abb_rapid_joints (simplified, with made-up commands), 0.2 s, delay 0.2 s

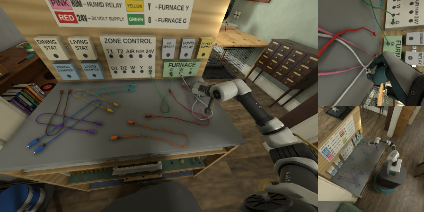R joints 21 64 99 -125 53 136, 559 -436 878, 43 -53 -74, 77 63 0, 0, tips 12 35 124, 19 56 127, 6 43 69, -10 40 62, -21 39 56. Torso joints 223. Base. Head -17 39. Camera 146 -31 1316, 64 -23 -74, -29 -96 4
MoveAbsJ [21.1,64.3,98.8,-125.0,53.1,136.3], v10, fine, tool0;
g_MoveTo 0.0;
Set_thumb [12.4,35.0,124.0];
Set_index [18.8,55.9,126.6];
Set_middle [6.2,43.3,69.2];
Set_ring [-9.9,40.0,61.7];
Set_little [-20.8,39.3,55.9];
Set_torso [223.2];
Set_base [0.0,0.0,0.0];
Set_head [-17.2,39.1];

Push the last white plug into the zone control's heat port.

MoveAbsJ [26.0,71.1,109.9,-122.1,62.6,147.0], v300, fine, tool0;
Set_thumb [16.2,44.7,122.1];
Set_index [18.3,42.9,122.4];
Set_middle [6.2,43.3,64.3];
Set_ring [-9.8,40.9,57.8];
Set_little [-20.6,39.3,53.0];
Set_base [0.1,0.0,0.0];
Set_head [-17.4,39.1];
